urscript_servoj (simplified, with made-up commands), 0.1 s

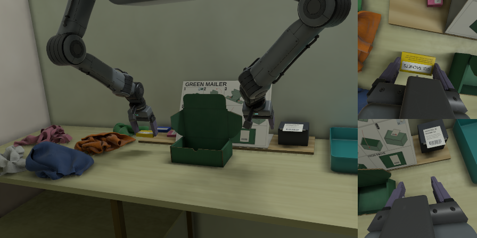R joints -33 48 -51 108 43 -24 36, 211 -273 160, 67 0 -75, 1 -100 0, 70. L joints -40 3 -6 103 5 -45 3, 217 228 98, 31 0 -95, 0 -100 0, 84. Torso joints 725. Base. Camera -991 -504 525, 87 41 -26, 41 -91 -8
right: servoj([-0.5695, 0.8366, -0.8903, 1.8841, 0.7461, -0.4164, 0.6335])
right: rq_move(64)
left: servoj([-0.6978, 0.0597, -0.1102, 1.8013, 0.0919, -0.7866, 0.0450])
left: rq_move(28)
set_torso([0.725])
set_base([0.000, 0.000, 0.0000])

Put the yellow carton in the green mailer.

left: servoj([-0.7895, 0.0435, -0.1977, 1.8460, 0.2154, -0.7352, -0.0169])
left: rq_move(32)
